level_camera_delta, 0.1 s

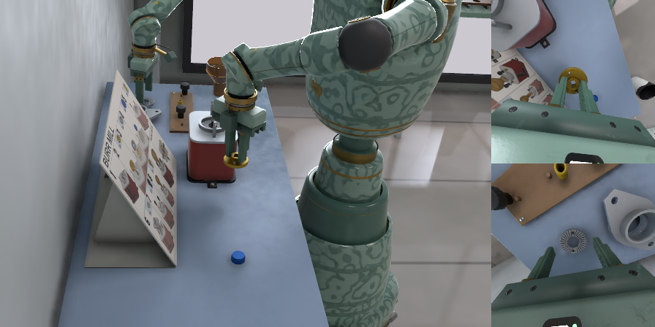R -225 861 1697, 0 100 0, -17 0 -98, 73. L 41 743 1204, 1 100 0, 78 -1 -63, 23. Base. Camera 1677, 4 54 84, 100 -8 0

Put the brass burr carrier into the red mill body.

R500500500 L483478546500493500477 B500500500
